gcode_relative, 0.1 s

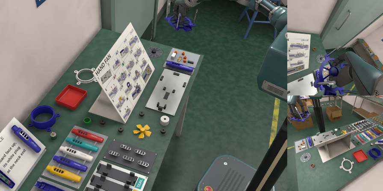R 571 -87 1093, 0 0 -100, 81 -58 0, 33, tips 16 22 125, 24 67 125, 6 72 126, -10 43 56, -22 42 51. Base. Camera -47 1133 1963, 38 -59 -72, -81 -58 5

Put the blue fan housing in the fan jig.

G91 G1 X0.0 Y0.0 Z0.0 A0.0 B0.0 C0.0 S17.8
M100 (base) -10.8 6.6 -1.4
